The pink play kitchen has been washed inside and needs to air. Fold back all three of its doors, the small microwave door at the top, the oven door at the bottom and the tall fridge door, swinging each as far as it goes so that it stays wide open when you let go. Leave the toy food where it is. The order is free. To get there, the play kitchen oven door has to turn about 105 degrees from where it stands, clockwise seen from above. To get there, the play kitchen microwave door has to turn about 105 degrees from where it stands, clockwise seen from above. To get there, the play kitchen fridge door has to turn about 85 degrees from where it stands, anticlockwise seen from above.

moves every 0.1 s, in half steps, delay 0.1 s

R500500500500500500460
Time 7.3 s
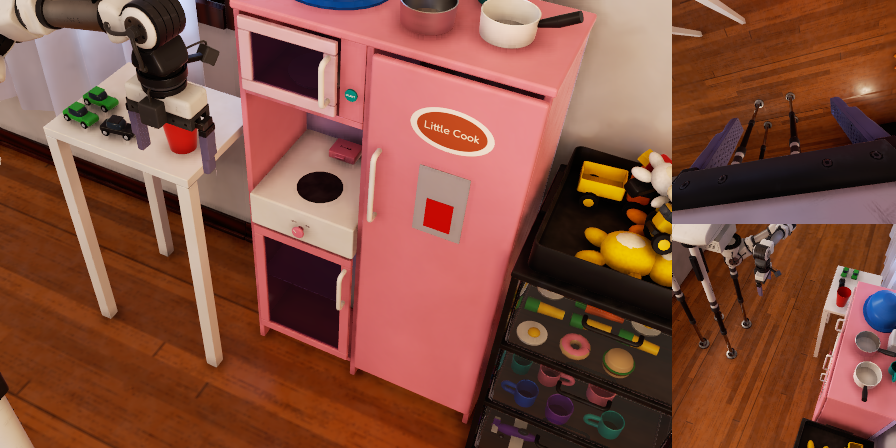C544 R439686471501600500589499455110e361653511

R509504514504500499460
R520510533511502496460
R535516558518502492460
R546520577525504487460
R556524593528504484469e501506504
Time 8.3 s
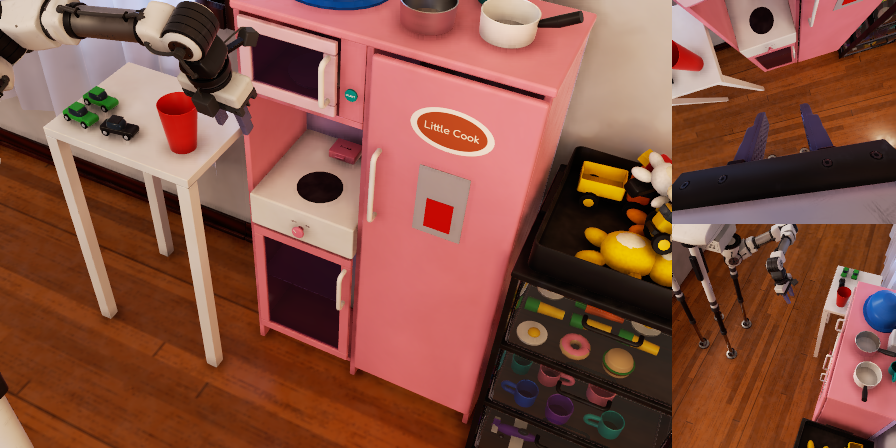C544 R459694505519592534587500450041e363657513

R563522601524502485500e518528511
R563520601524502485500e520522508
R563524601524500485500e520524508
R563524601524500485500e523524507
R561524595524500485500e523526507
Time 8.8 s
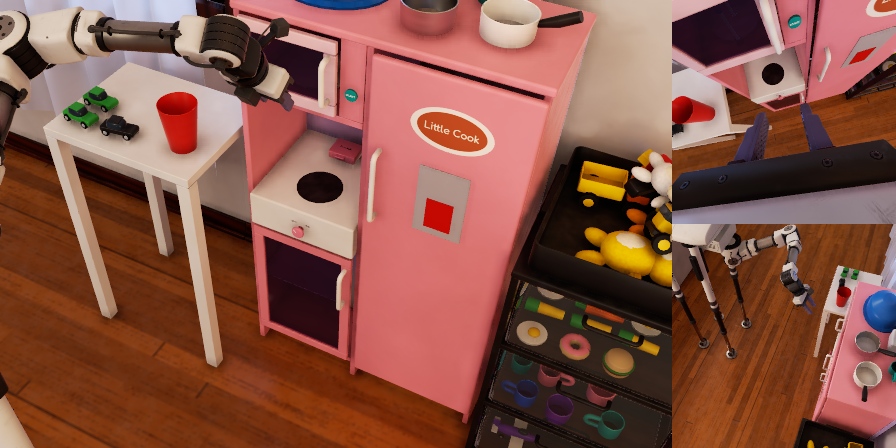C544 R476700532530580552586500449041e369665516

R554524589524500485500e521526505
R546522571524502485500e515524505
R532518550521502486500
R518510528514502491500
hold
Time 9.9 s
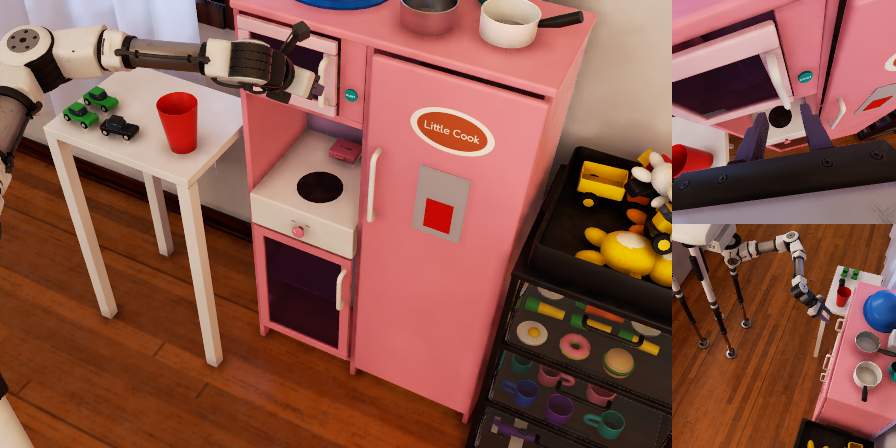C544 R488706551540564566586500449041e374673518

R530538544e528524501
R524536538e523520500
R517528530e519516500
R510518518
R505508507
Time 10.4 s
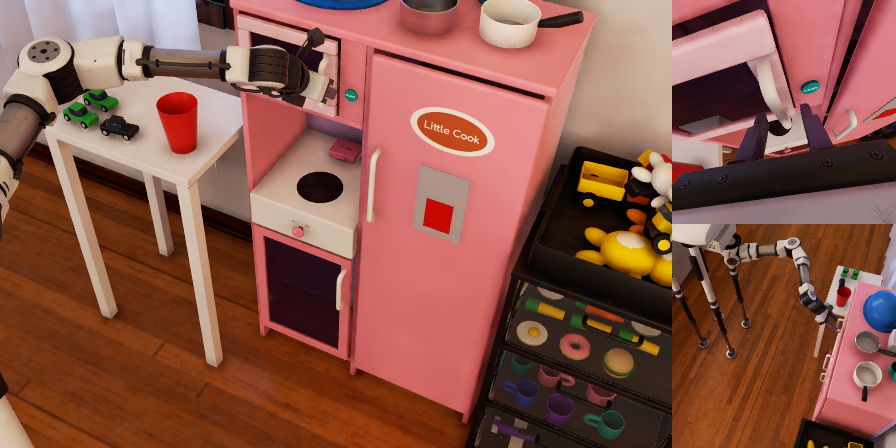C544 R494714561540564566586500449041e380679519

hold
R500498500502502499460
hold
R500500500500500500500
hold
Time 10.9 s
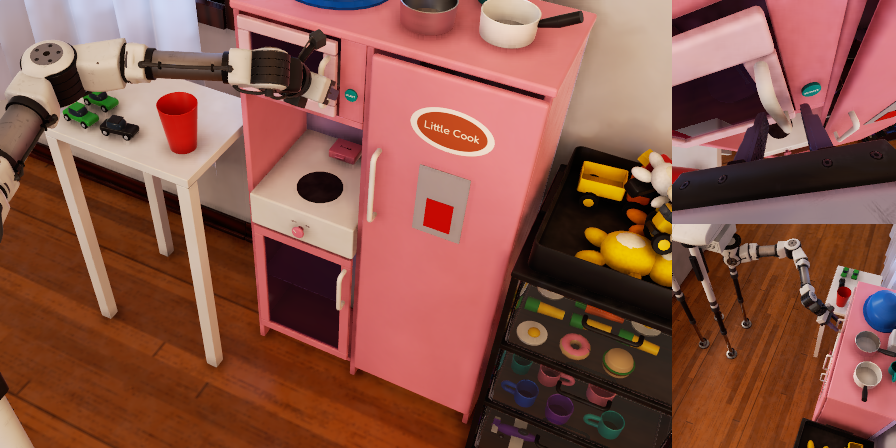C544 R495715562540563566585500448041e381680519

hold
hold
hold
R500500494501502502500
R493500486499506503500
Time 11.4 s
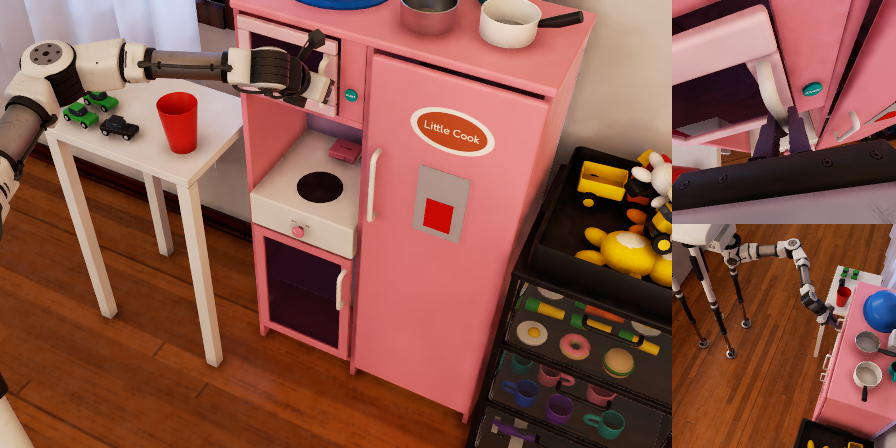C544 R494715562540563566586499448012e380680519

R481500471499510503500
R470500457497514503500
R456500447497518503500e438486505
R444500441497522503500
R428500440495522504500
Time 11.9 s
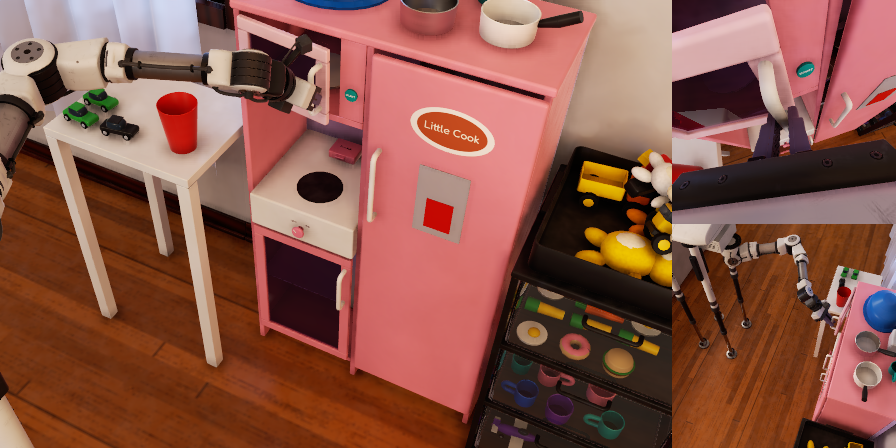C544 R488715555546565560580499440012e371679520

R419500444496522506500e401496496
R411500451496522506500e392494489
R405500459496522506500e390496481
R401498471497520503500e387502474
R400498480497518503500e389506467
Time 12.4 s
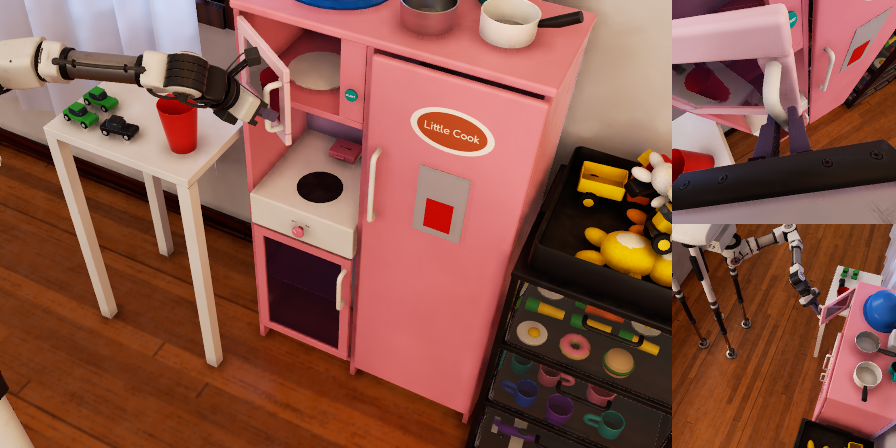C544 R467716541556568547564500424012e344678518

R397500491497518503500e393510459
R397500502498516505500e395514454
R399500514498514505500e407518452
R402500523497514503500e415522449
R402500536497512503500e423528450
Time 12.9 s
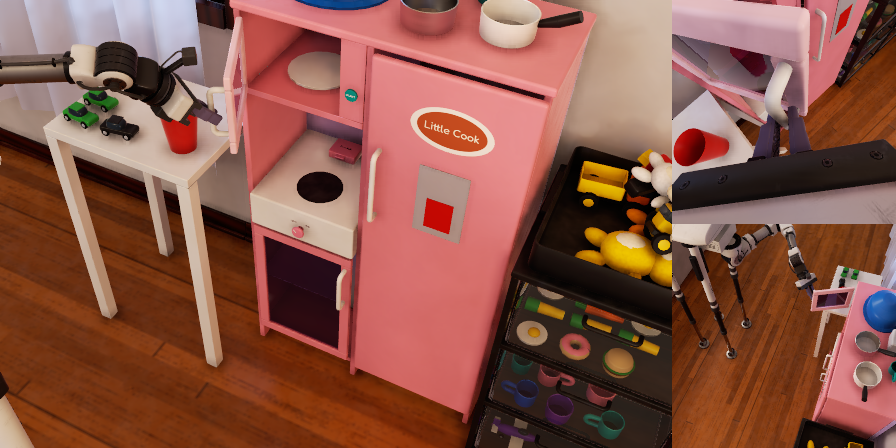C544 R441716540561571535550500413012e316682507

R406500546499510503500e437528454
R415500553499508503500e453528463
R427502557499506503500e471530476
R443502554498504501500e482524485
R457502547498502501500e494514494
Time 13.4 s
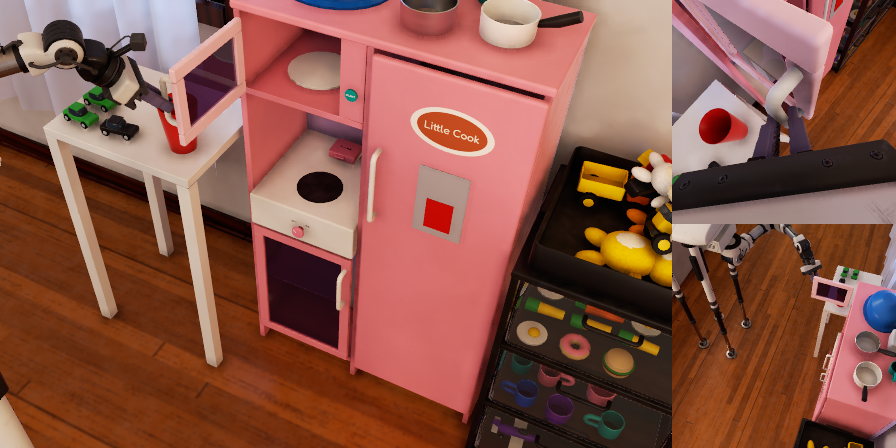C544 R418716550564572527539501408011e300690496

R472502535498500501500e497506497
R483502525498500501512e500502500
R491502518e503500503
Re503498503
hold
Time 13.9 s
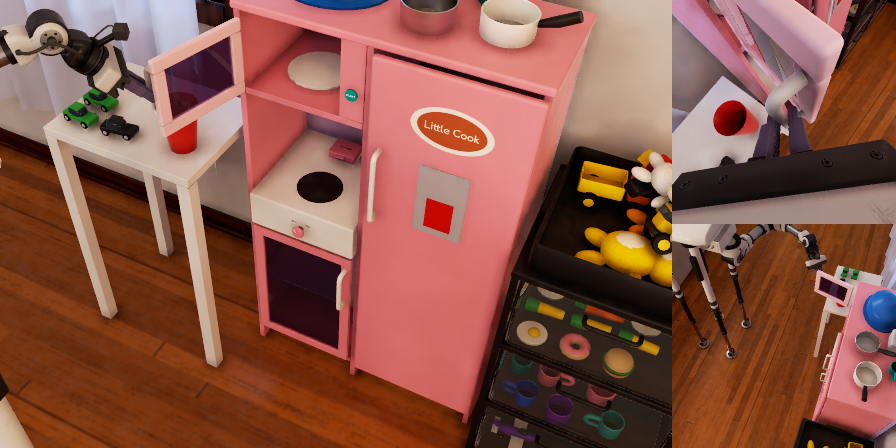C544 R411716557565572525536500407012e299693495

hold
hold
hold
hold
R485500495
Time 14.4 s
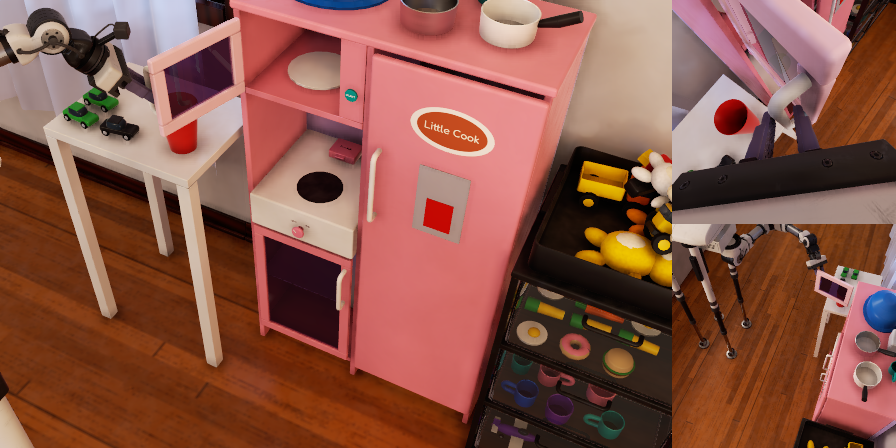C544 R411716558564572525537500407024e299693495

R471500489
R456500484
R453502480
R460504482500498500500
R473508482500496500500
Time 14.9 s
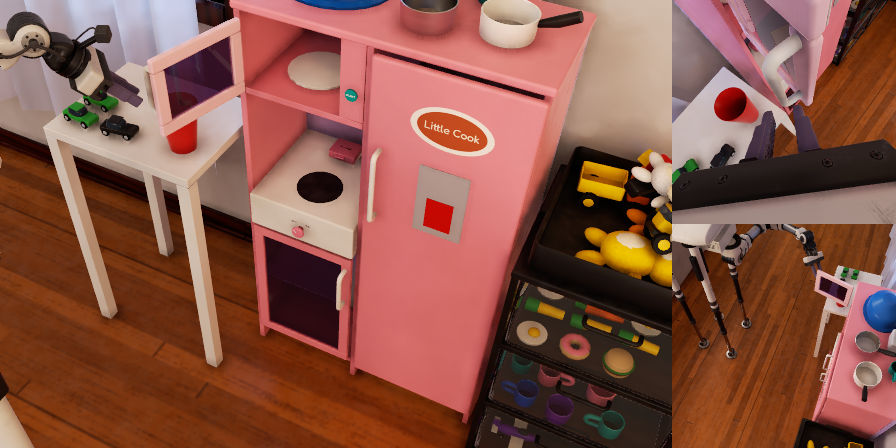C544 R402716554564572526537500407024e294695489

R482526479500492500500
R489546470500488500516
R504572463500482500500
R519590457500480500500e490518482
R537600460500480500500e503518501
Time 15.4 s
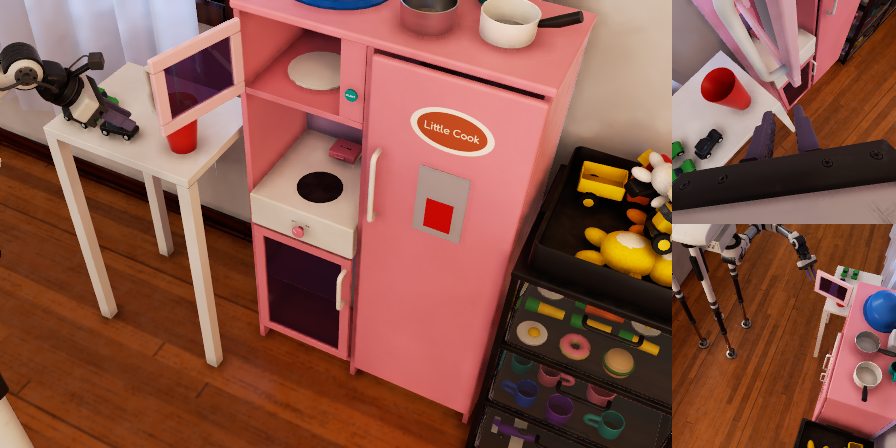C544 R400728547561572533547500412028e288699482

R547598465499480503500e519532523
R557596469499482503500e535552539
R563594474499482503500e543568544
R569590478500484500500e558580545
R572588481500484500500e564584543
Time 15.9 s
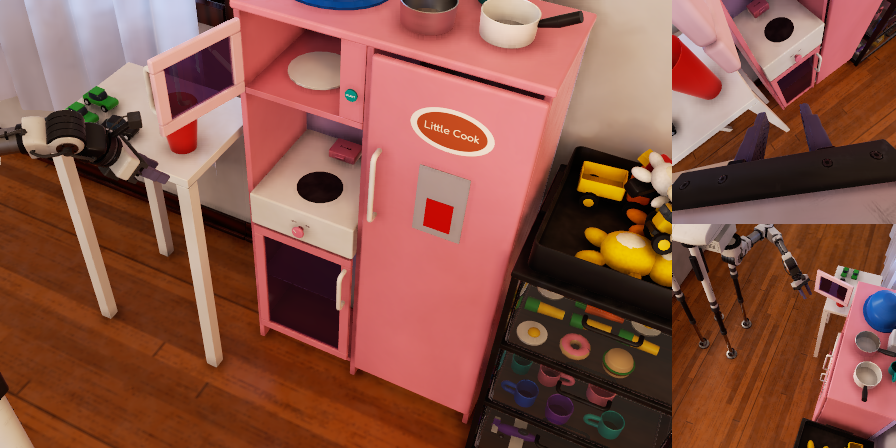C544 R414753539554573541561500421040e294710487

R576586486502486499500
R578582488504488499500
R581580491504488499500
R585578494503490497500
R588576497505490496500
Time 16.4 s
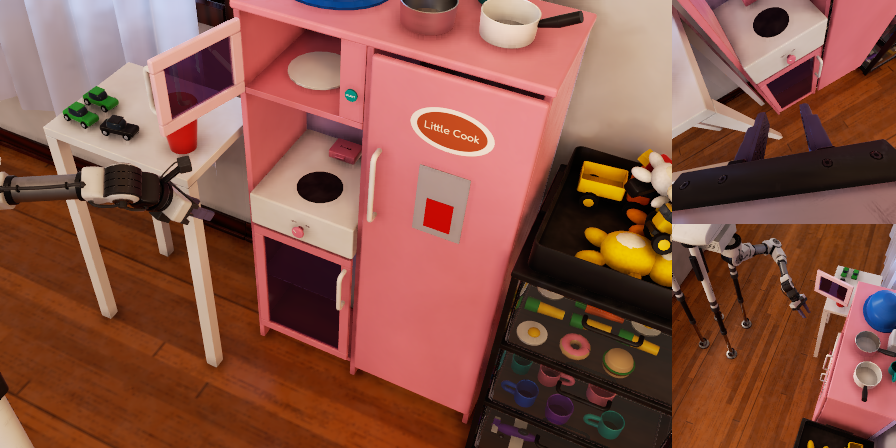C544 R434775536550572549570500428040e313733497

R589574499505492496500e587568506
R589572501507492495500e590560503
R590570503506494494500
R592568504506494494500
R594566509506494494500
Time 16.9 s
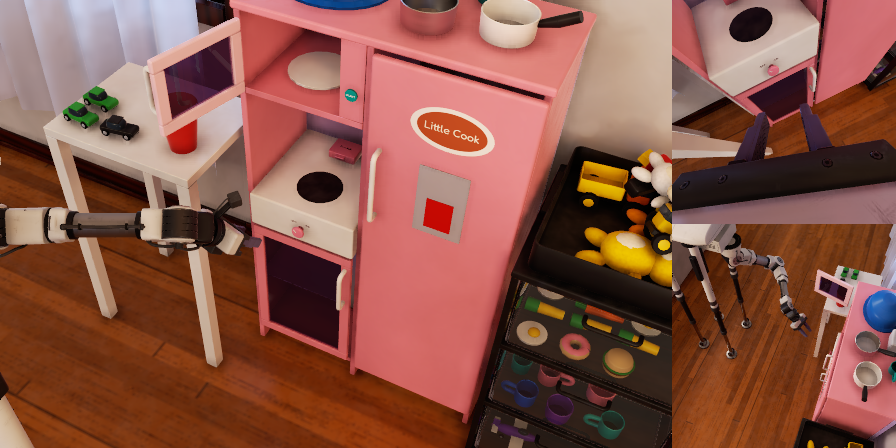C544 R458794536550567555574500433040e336750498

R595564511507494495500e600540489
R594564514507494495500e602530488
R595562518509492495500e605522487
R595558522506492494500e609514485
R589554524507492495500e607504486
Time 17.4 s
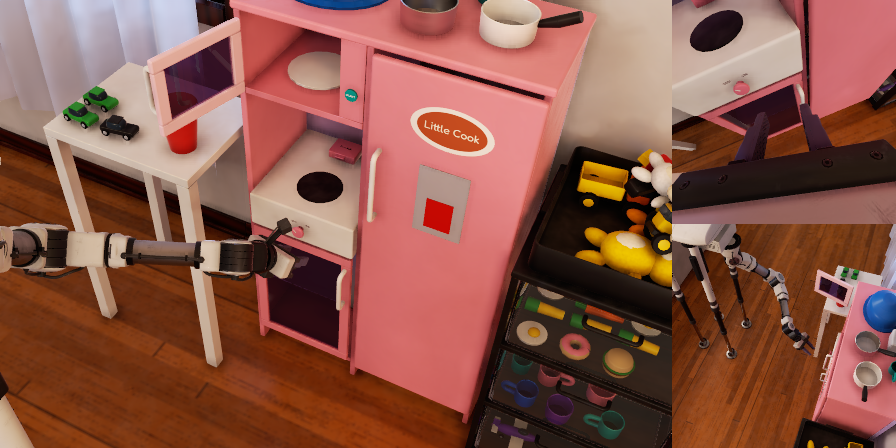C544 R483811539549562562578500438040e362760495

R579548526505492496500e603494485
R557534525503492497500
R535520522503494497500
R515506514
R505500507
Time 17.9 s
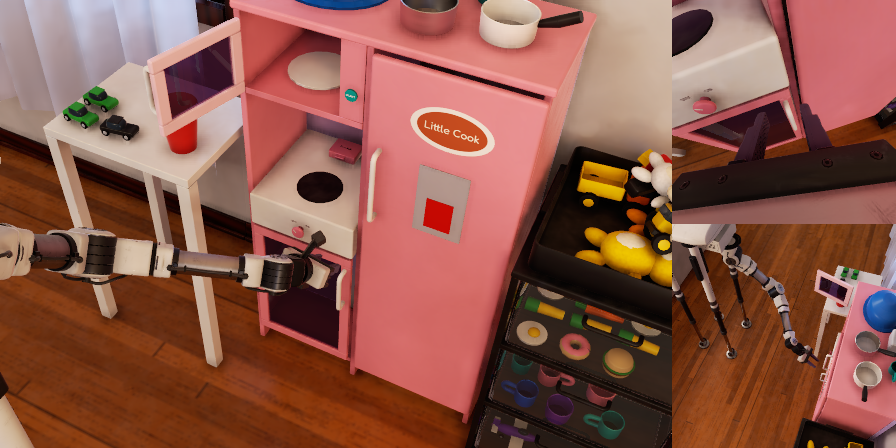C544 R499820544546558567582500443040e385760491

hold
hold
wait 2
R499500503
hold
hold
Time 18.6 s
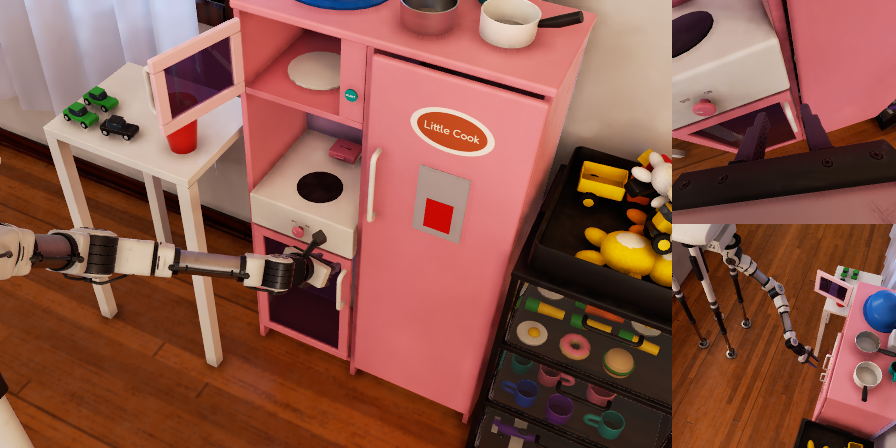C544 R499820545547558567582500443040e386759491

hold
R500502500
R500514500e501512502
R500528500e501528502
R500542500e502540499
R501548502e503542497
R500550500e503542497
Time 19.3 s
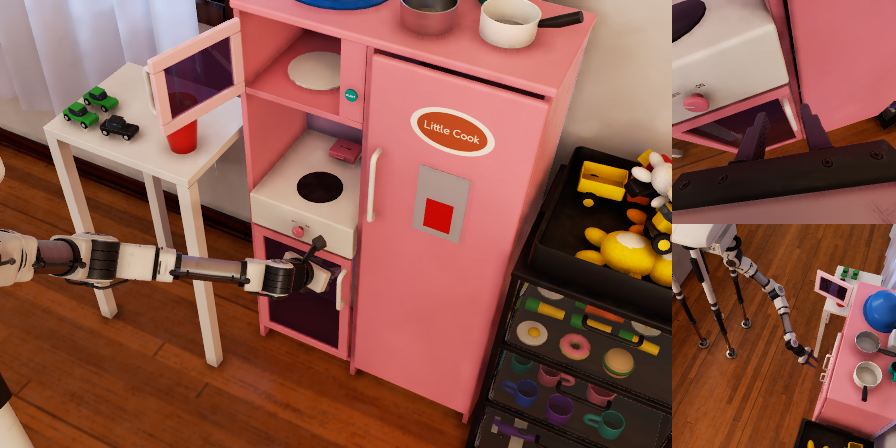C544 R499825545546558567582500443040e386764491

R500546500e502542499
R500542500e500542500
R500540500e500542500
R500540500e500542500
R500538500e501542502
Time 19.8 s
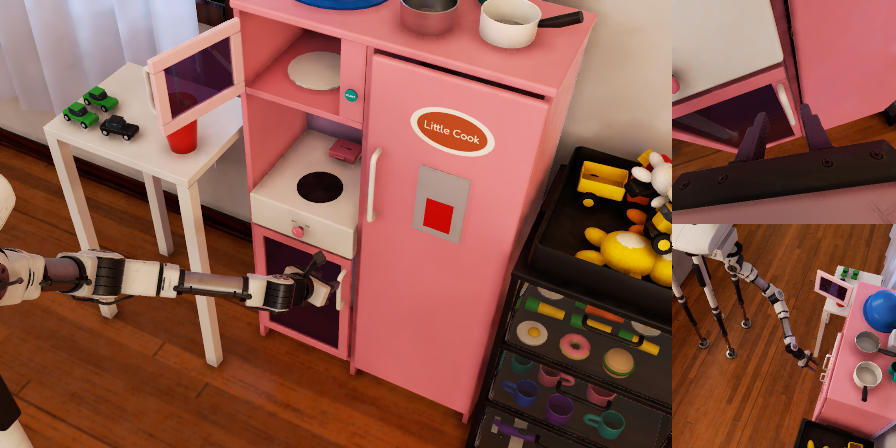C544 R499837545547558567582500443040e387775491

R500542500e500542500
R500540500e500542500
R499540498e500542500
R500534500e499540503
R500522500e498532505
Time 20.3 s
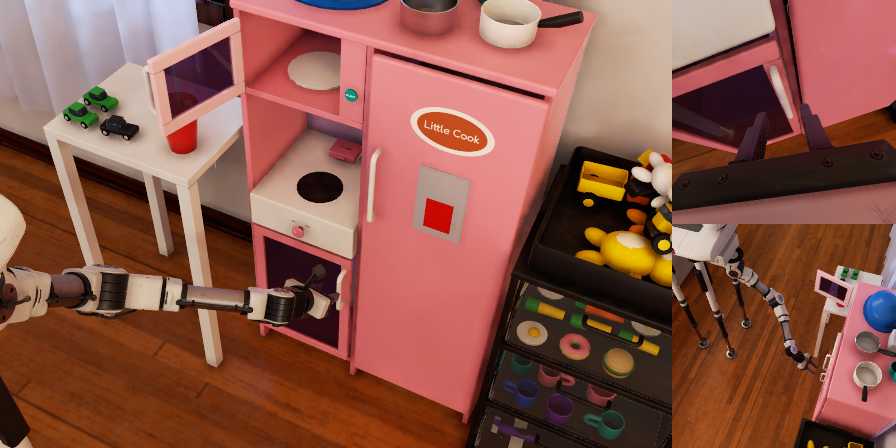C544 R499848545546558567582500443040e386786491

Re498516505
R500500500
hold
hold
hold
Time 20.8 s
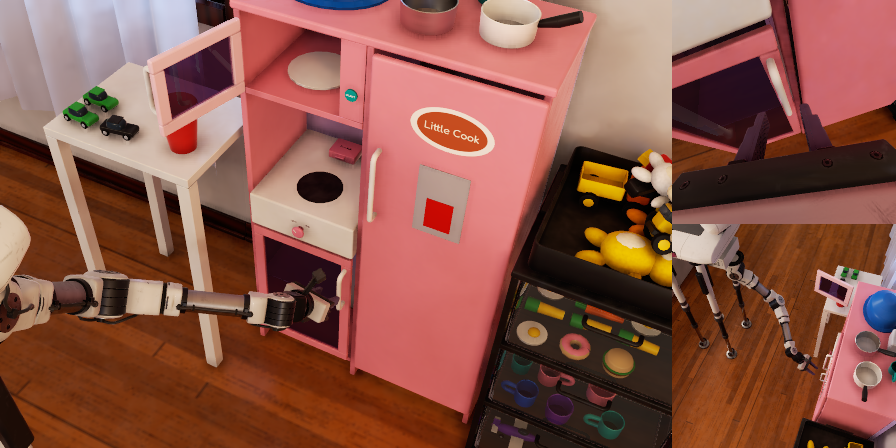C544 R499851545547558567582500443040e386790492

R510516518
R523530536
R529538547
R528538545
R523532536
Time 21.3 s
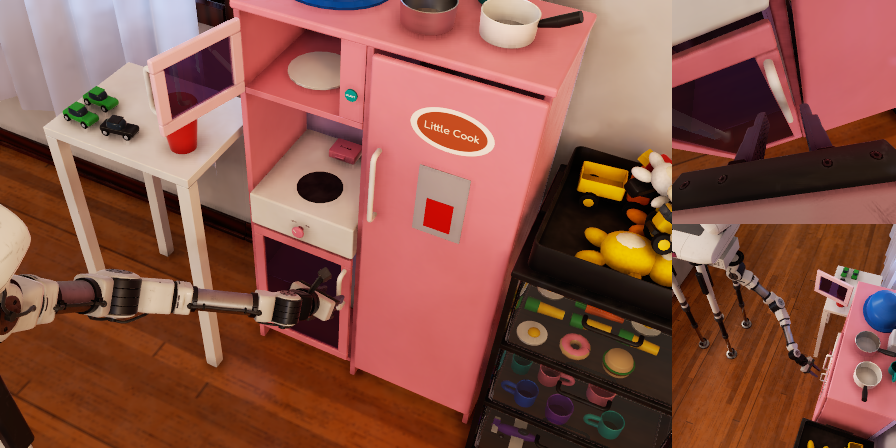C544 R502855550546558567582500443040e394788490

R519522525
R511510513
R504504505
hold
R500500500501500502460
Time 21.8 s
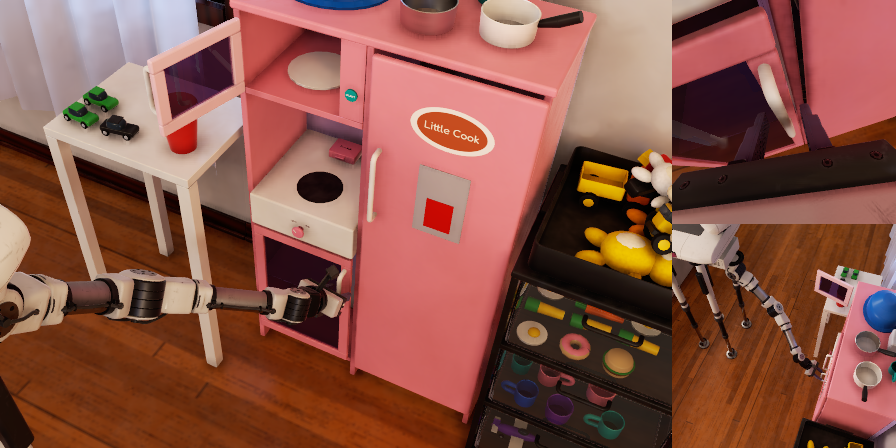C544 R506861557547558567582500443040e405784487

hold
R500500500500500500500
R500500500
hold
hold
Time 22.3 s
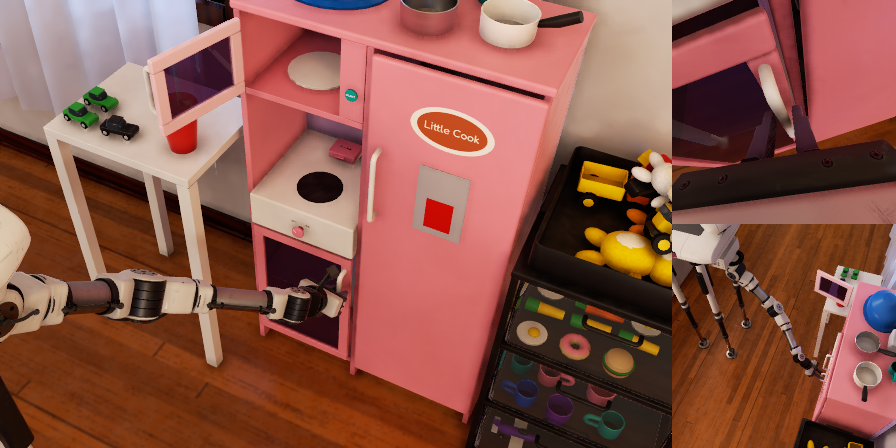C544 R506861557546558567582500443014e405784487

hold
R494500494501502502500
R488500483503504501500
R477500470503506501500
R467500459504506501500e430528512
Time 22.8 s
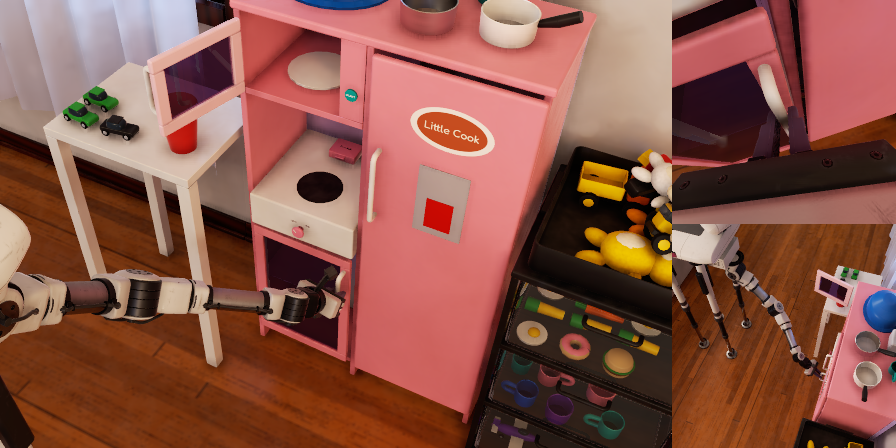C544 R505861555548558566581499442012e402786488

R454500448504508501500e414534509
R445500441504510501500e403538500
R435498440504512501500e395540490
R428498440504514501500e393534484
R424496446504514499500e392526482
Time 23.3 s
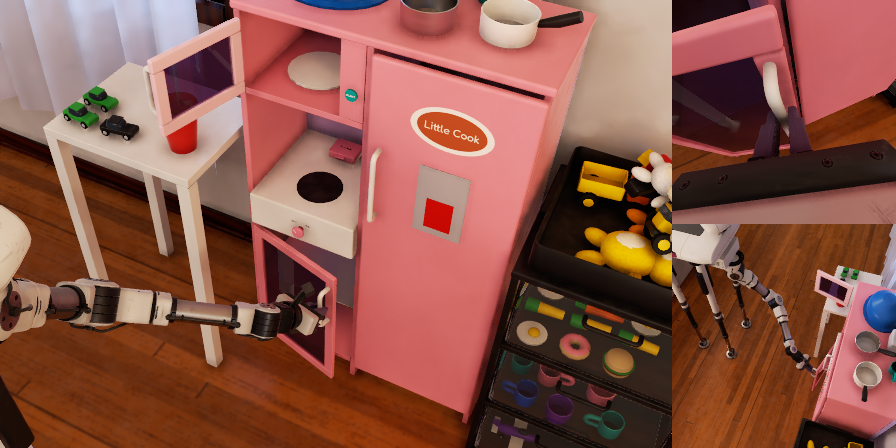C544 R493861542555557561575499434012e378795489

R420496452504514499500e394516482
R417496457504514499500e395506486
R413496464504514499500e397494491
R412494471504514499500
R408494479503514501500
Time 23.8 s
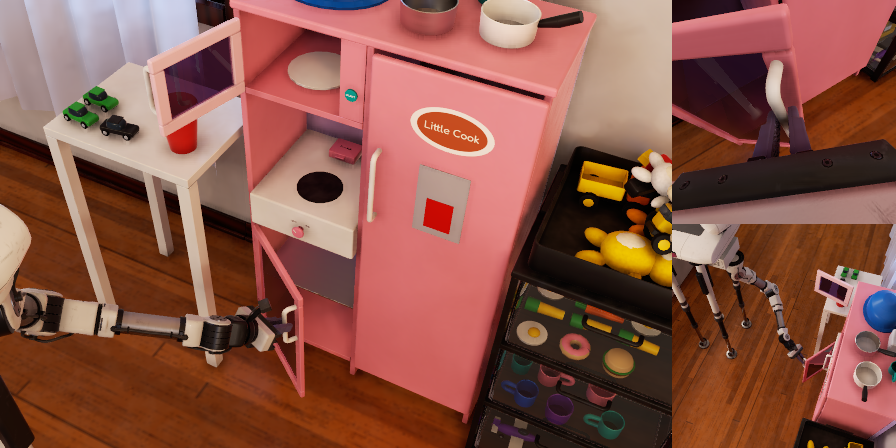C544 R471861530564555554565499424012e350797486

R406494486503516501500
R405494495502516499500
R406494503502514499500
R407494511502514499500
R405496520502514499500
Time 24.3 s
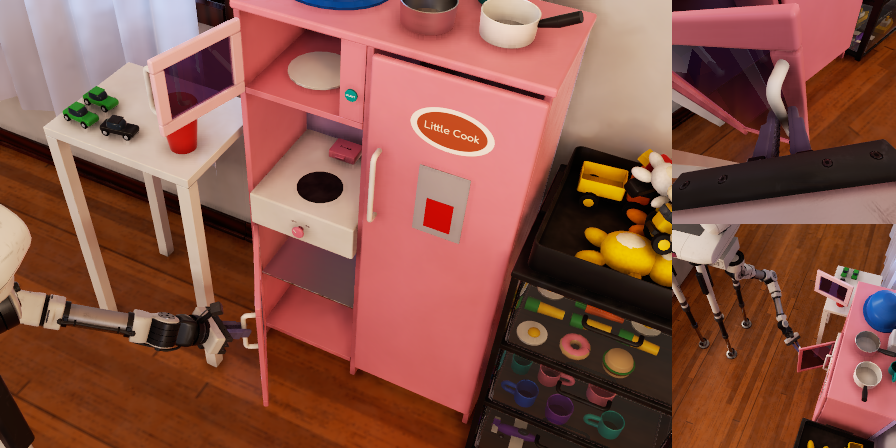C544 R447861526571555543552499415012e326788486

R406496528503514501500
R407496537501514502500
R410496544501514502500
R413496554501514502500
R419498558501514502500
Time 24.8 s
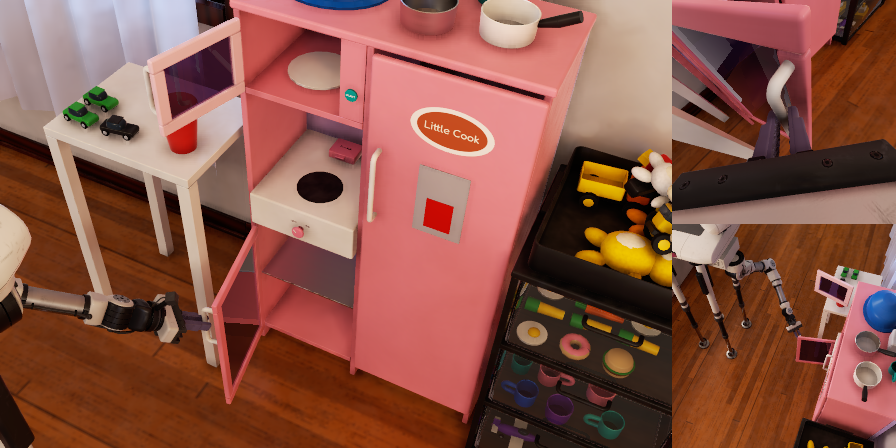C544 R423861531577556531537499407012e310775486

R428498561501512502500
R439498562501510502500
R455498554501508504500e503484514
R468498547501504504500
R482500534501502502500
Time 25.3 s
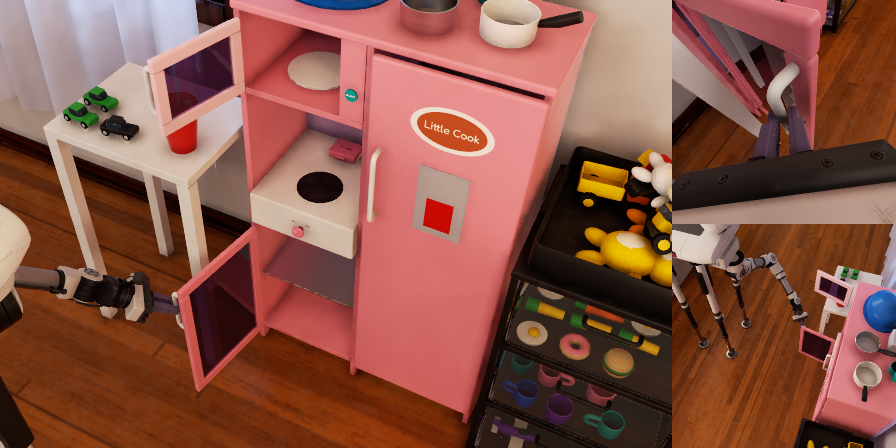C544 R405861543579558519524500403012e307767488

R492500526500500500512
R500500517
hold
hold
hold
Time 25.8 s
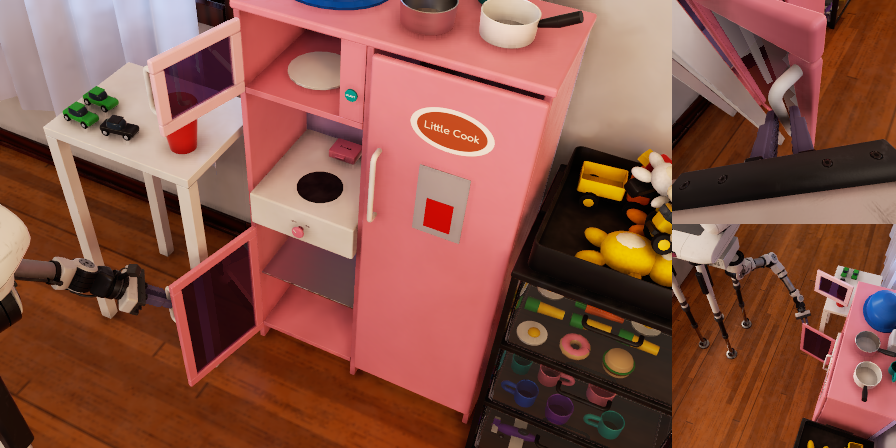C544 R402861548579558518522500402023e308767490

hold
hold
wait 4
R501500497
hold
R500500500
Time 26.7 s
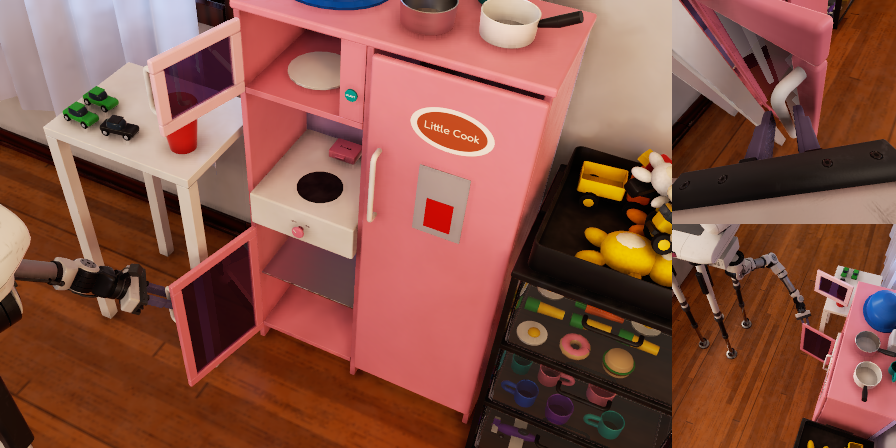C544 R403861548579558518523500403024e308767490

hold
R498500501
R486500496
R470500493
R454500490
R449498488
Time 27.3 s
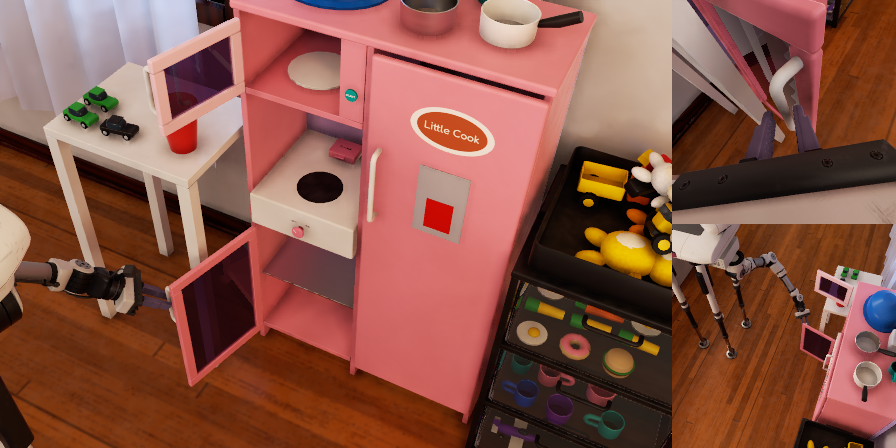C544 R399861547579558518523500403024e306767488

R452494489500498500500
R462488488500494500500
R469476485499492498500
R477458483501490497516
R492430477501488497500
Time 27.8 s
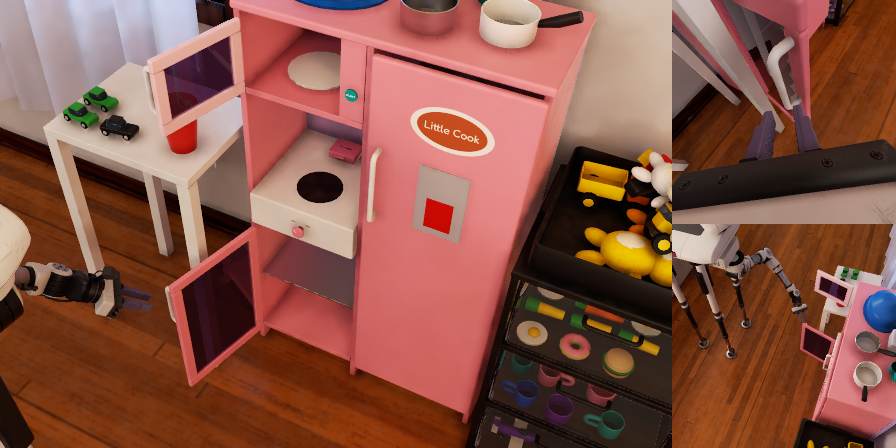C544 R388857543579558522527500404024e298764481

R511410471501486497500
R528402471501486497500
R542402475499486498500
R556406478499488498500
R563410480501490497500
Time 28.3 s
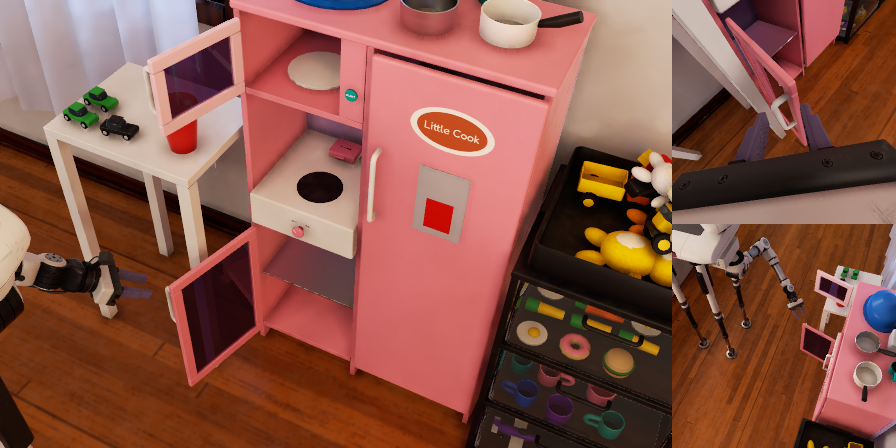C544 R394834537576557532539500408040e289748478

R568414483501490497500
R571416484501490497500
R576420486501490497500e535454551
R578424488501490497500
R583426488501488497500
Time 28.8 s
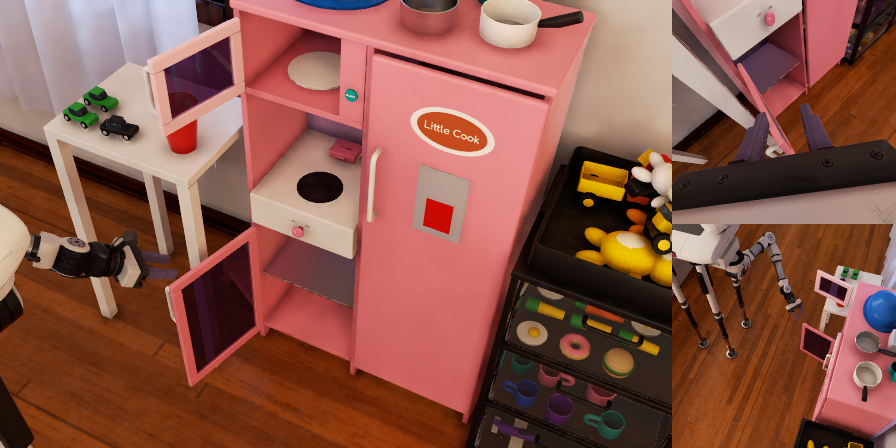C544 R412812532574555539547500412040e293734488

R583428490501488497500
R587430493501488497500
R587432495503488497500e572480562
R589434494502488495500e581482561
R589436494502488495500
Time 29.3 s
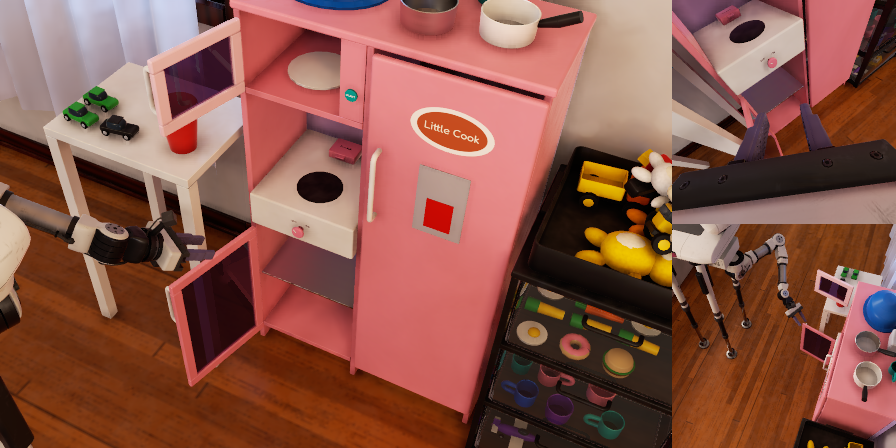C544 R434794530570553548556500417040e309726504

R592438496503486497500
R594442497503486497500e599496548
R595444499503488497500e606492542
R595444499503488497500e607490535
R596444501505486496500e612486529
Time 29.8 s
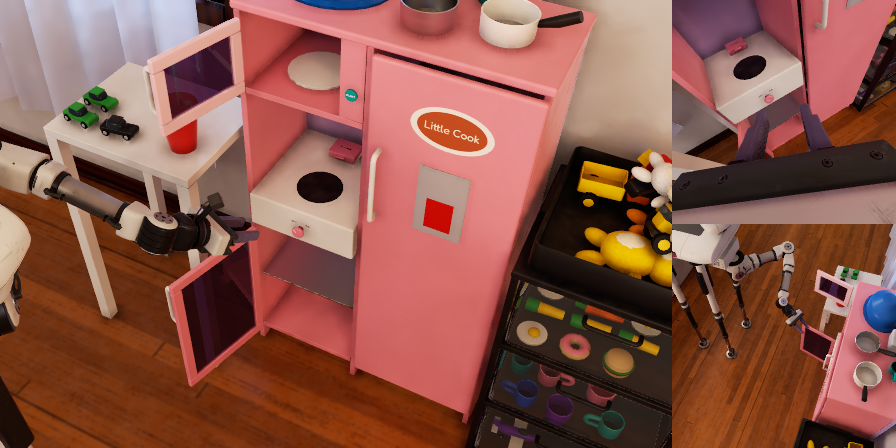C544 R459779529566550557565500424040e334724517

R596448501505486496500e611490521
R598450502505486496500e613490514
R599452504503486497500e610488506
R599454506503488497500e611488497
R599460506503488497500e611496491
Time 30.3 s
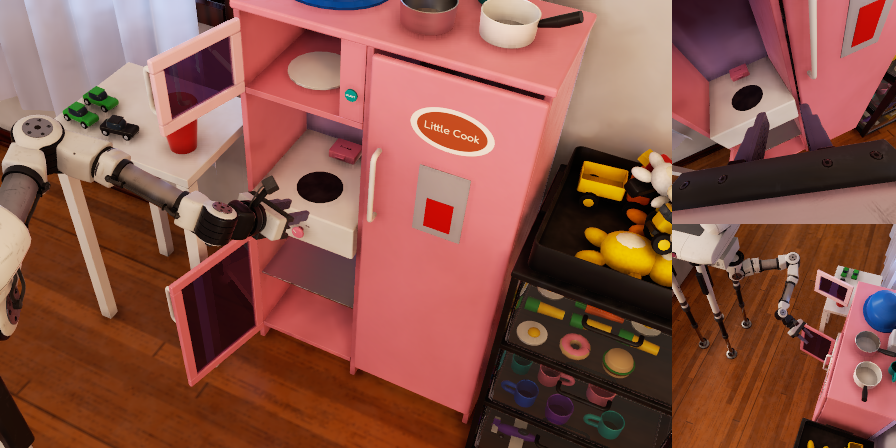C544 R484765530559546566574500433040e363720522

R601458509505486496500e611496485
R599462510505486496500e608492477
R589474513503488497500
R574482517503488497500
R543492515
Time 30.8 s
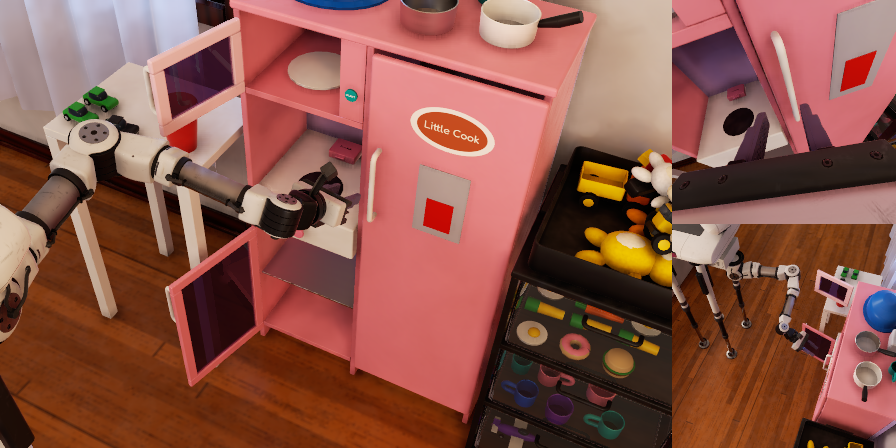C544 R509756533552542574582500442040e391719517

R518500509502496499500
hold
R501500502
hold
hold
R513512519
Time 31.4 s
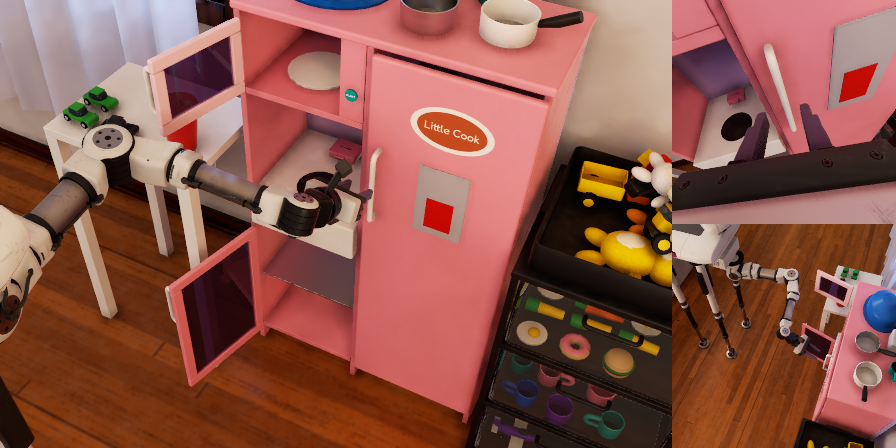C544 R513756535550541576583500445040e397720515

R526524539e517512494
R533530552e520514491
R534528548e522514490
R527524541
R521514529
